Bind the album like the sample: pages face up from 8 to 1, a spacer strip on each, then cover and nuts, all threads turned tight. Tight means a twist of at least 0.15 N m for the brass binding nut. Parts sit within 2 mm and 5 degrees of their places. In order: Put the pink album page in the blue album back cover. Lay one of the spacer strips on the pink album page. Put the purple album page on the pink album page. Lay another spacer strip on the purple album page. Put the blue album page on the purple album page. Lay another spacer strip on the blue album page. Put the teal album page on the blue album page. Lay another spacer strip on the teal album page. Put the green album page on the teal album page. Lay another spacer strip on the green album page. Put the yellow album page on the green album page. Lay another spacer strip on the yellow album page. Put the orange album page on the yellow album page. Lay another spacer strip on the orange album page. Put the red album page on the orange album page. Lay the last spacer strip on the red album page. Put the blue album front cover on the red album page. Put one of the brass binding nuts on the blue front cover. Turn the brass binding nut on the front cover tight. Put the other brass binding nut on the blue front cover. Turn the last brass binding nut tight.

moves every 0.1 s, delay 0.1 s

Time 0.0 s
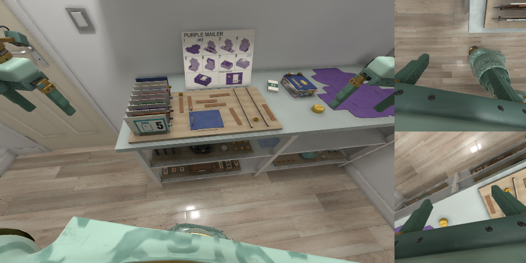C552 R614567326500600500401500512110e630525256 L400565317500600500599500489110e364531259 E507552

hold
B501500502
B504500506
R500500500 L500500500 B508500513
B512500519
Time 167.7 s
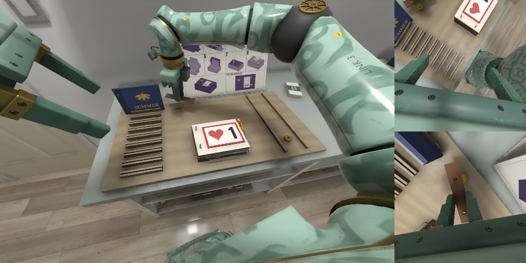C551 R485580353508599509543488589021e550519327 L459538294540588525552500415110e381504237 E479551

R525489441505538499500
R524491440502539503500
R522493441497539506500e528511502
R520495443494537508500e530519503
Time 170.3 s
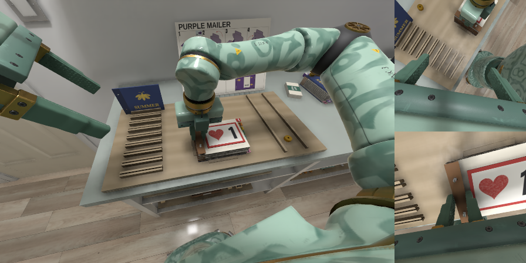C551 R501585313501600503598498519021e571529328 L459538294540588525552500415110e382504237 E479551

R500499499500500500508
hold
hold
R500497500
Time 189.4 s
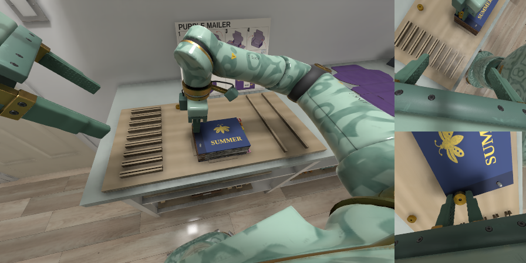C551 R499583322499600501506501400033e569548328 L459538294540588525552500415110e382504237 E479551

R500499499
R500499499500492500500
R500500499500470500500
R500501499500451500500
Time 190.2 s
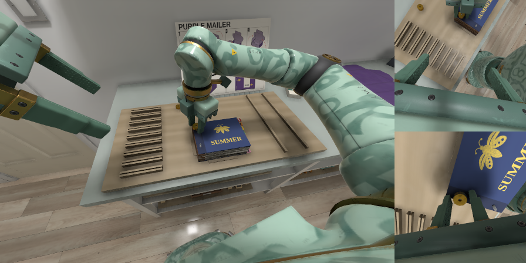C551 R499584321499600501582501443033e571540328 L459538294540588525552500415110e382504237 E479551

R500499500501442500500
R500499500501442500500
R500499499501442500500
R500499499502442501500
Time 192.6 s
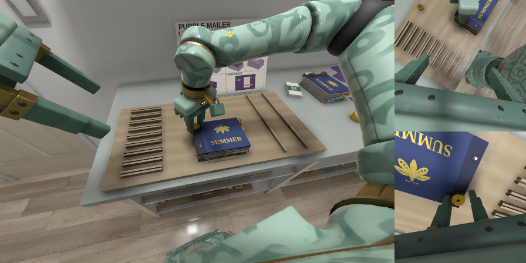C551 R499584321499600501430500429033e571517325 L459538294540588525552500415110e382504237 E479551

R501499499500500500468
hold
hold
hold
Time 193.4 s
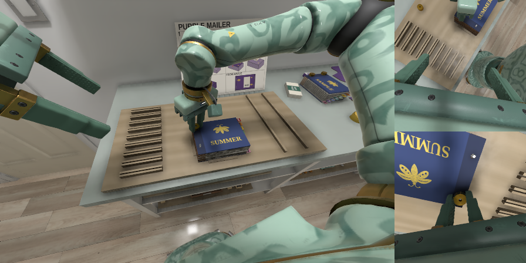C551 R499584322500600501413500450022e571518326 L459538294540588525552500415110e381504237 E479551

R500499500498559501500
R500499499498558501500
R500499499499558501500
R500499499499558500500
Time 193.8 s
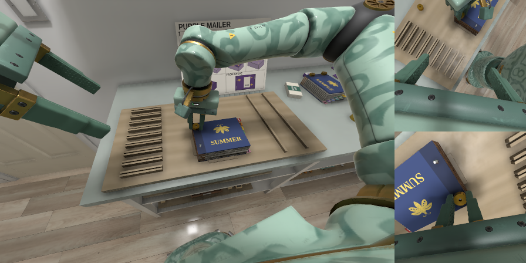C551 R499584322500600501405500531022e572522326 L459538294540588525552500415110e382504237 E479551

R500499499498558500500
R500499499498558501500
R500499499498559501500
R501499499499558500500
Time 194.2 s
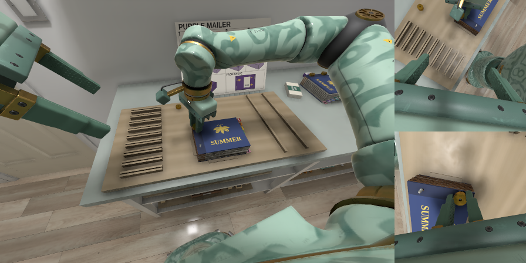C551 R499584322499600501460499592022e572526327 L459538294540588525552500415110e382504237 E479551

R501499499498558500500
R501499499498558500500
R501500500498559500500
R501500500498558500500
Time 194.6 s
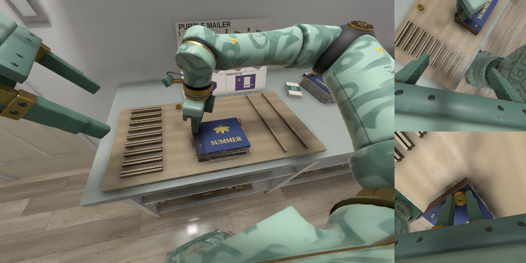C551 R499584322499600501541499591022e572530328 L459538294540588525552500415110e382504237 E479551

R501500499498558500500
R501500499498558500500
R501500499498558500500
R501500499498558500500
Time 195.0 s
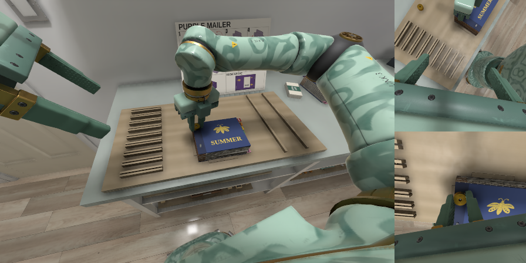C551 R499584322500600501595500530022e572534328 L459538294540588525552500415110e382504237 E479551

R501500500498558500500
R501500500498559500500e498517500
R501500500499559500500
R501500499499558500500
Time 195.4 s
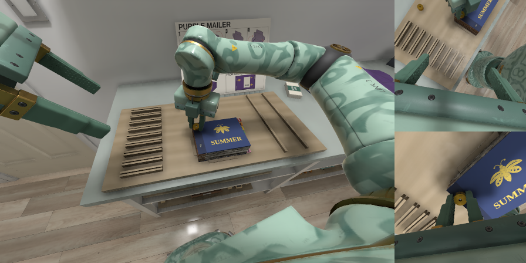C551 R499584322500600501586501449022e571541328 L459539294540588525552500415110e382504237 E479551

R501500499499557500500
R501500499499558500500
R501500499499550500500
R501500499499528500500
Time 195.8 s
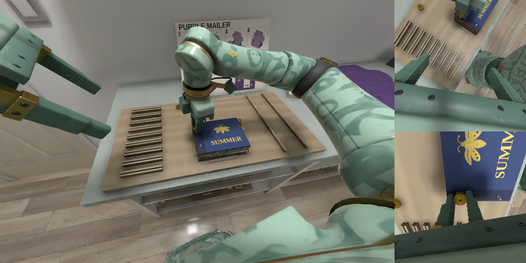C551 R499584322500600502521502402022e570546328 L459539294540588525552500415110e382504237 E479551

hold
R501500499499501500500
hold
R501500499499499500511
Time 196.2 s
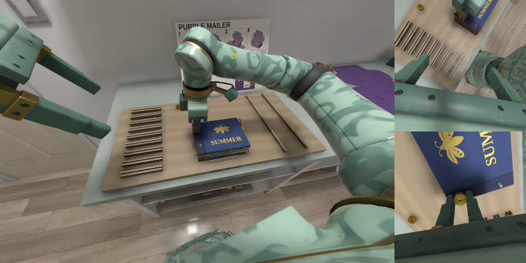C551 R499584322500600501505501400022e570547328 L459539294540588525552500415110e382504237 E479551

hold
hold
hold
R500499500500491500500
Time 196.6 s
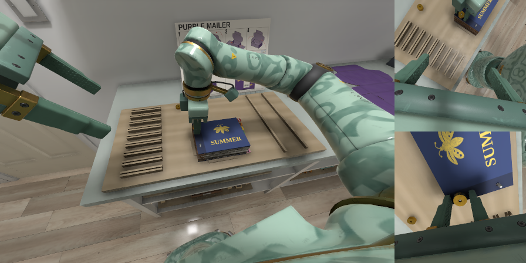C551 R499584322500600500506500400033e570547328 L459539294540588525552500415110e381504237 E479551

R500499500501470500500
R500499499501451500500
R500499499501443500500
R500499499501442501500
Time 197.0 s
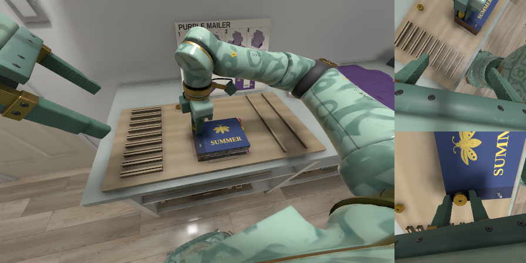C551 R499584322500600500552500414033e571542328 L459539294540588525552500415110e381504237 E479551

R499499499501442501500
R500499499502442500500
R500499500502442500500
R500499499501442500500
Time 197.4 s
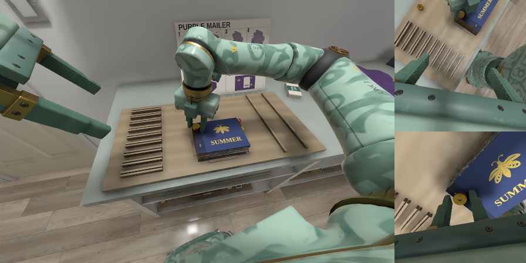C551 R499584322500600501598500481033e572536328 L459539294540588525552500415110e381504237 E479551

R500499499501442500500
R500499499501442500500
R500499499501442500500
R500499500502442500500
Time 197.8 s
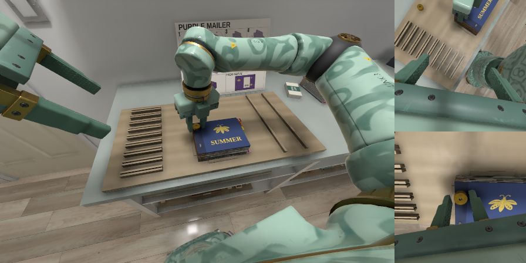C551 R499584322500600500580500560033e572531328 L459539294540588525552500415110e381504237 E479551

R500499500502442501500
R500499499501442501500
R500500499501442500500
R500499500502442500500
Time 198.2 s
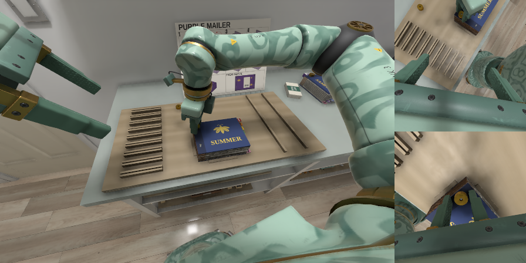C551 R499584322499600501509499600033e572527327 L459539294540588525552500415110e381504237 E479551

R500499500501442500500
R500499499501442500500
R500500499502442500500
R500499499502442500500
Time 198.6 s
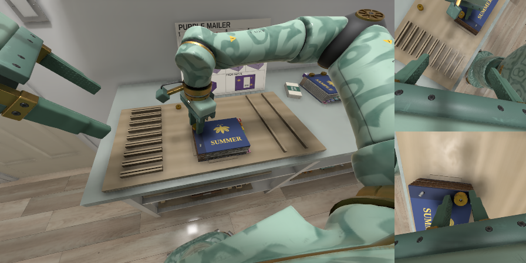C551 R499584322499600501432499573033e572523327 L459539294540588525552500415110e381504237 E479551

R500499500501442500500
R500499500501442500500
R500500499502442500500
R500499499502442500500
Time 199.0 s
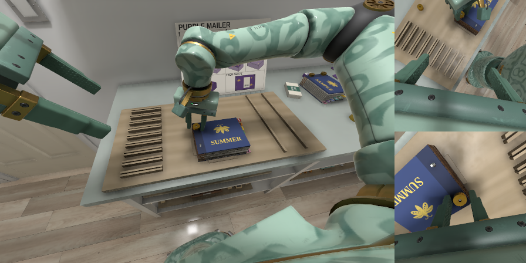C551 R499584322499600501400499498033e572519326 L459539294540588525552500415110e381504237 E479551

R500499499502442500500
R500499500501450500500
R500500499501472500500
R500500500500491500500
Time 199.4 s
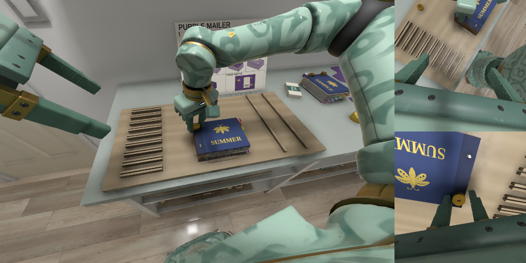C551 R499584322499600501428500431033e571517325 L459539294540588525552500415110e381504237 E479551

hold
hold
R500499499500500500468
hold
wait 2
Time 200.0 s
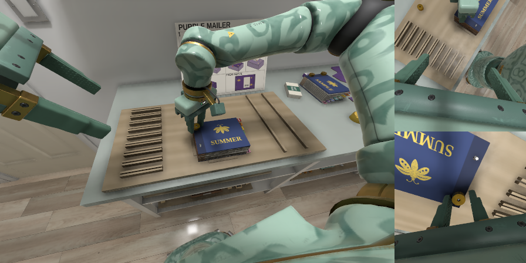C551 R499584322499600500430500429033e571517325 L459539294540588525552500415110e381504237 E479551

hold
hold
hold
hold
R500499499500509500500
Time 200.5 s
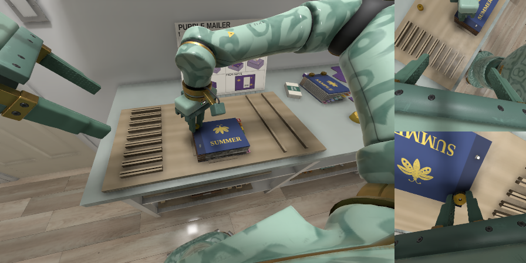C551 R499584322499600500430500429022e571517325 L459539294540588525552500415110e381504237 E479551

R501499500499530500500
R501499500499549500500
R501500500499557500500
R501499499498558500500
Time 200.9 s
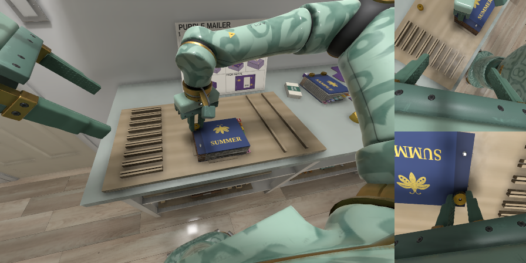C551 R499584322500600501405500470022e571519326 L459539294540588525552500415110e382504237 E479551

R501499499498558501500
R501500499498558501500
R501500499498558500500
R501499500498559500500
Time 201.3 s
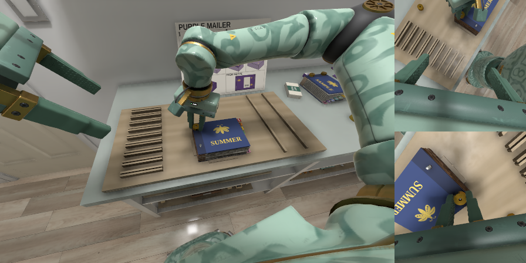C551 R499584322500600501414499550022e572523327 L459539294540588525552500415110e382504237 E479551

R501499500498559500500
R501499499499558500500
R501499499499558500500
R501500499498558500500
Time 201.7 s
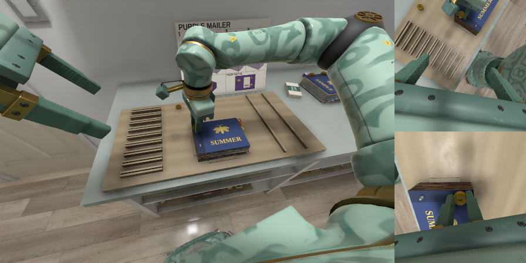C551 R499584322500600501480499598022e572526327 L459539294540588525552500415110e382504237 E479551

R501500500498558500500
R501500500498558500500
R501500500498559500500
R501500499498559500500
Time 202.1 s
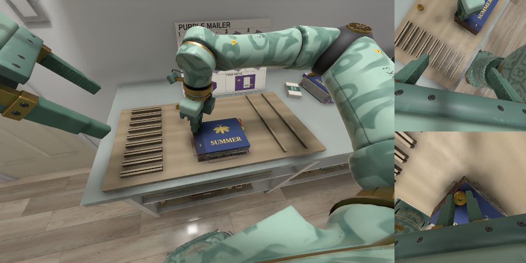C551 R499584322500600501559499581022e572531328 L459539294540588525552500415110e382504237 E479551

R501500499498558500500
R501500499499558500500
R501500500499558500500
R501500500498558500500
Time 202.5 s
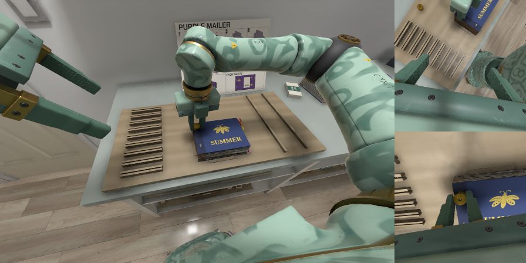C551 R499584322500600501600500509022e572535328 L459539294540588525552500415110e382504237 E479551

R501500500498558501500e499517501
R502500500499558500500
R502500500499558500500
R502500500499558500500
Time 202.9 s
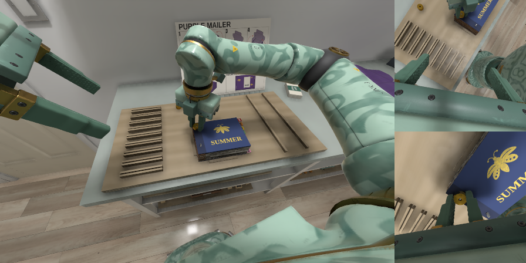C551 R499583322499600501574501433022e571541328 L459538294540588525552500415110e382504237 E479551

R502500500498558500500
R502500500498550500500
R502500500499529500500
hold
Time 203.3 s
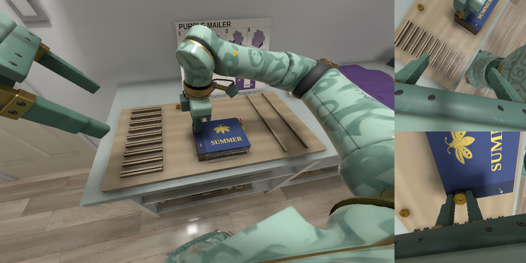C551 R499583322499600501508501400022e571546328 L459538294540588525552500415110e382504237 E479551

hold
R501500500500500500500
hold
hold
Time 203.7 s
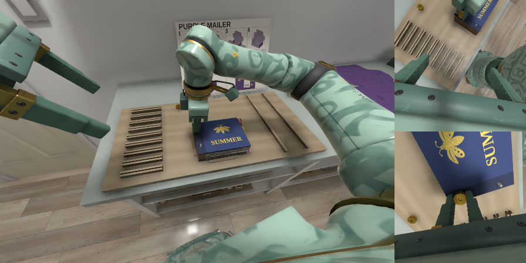C551 R499583322499600501505501400022e570546328 L459538294540588525552500415110e382504237 E479551

hold
R501500500500500500500
hold
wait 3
R500500500500499500511
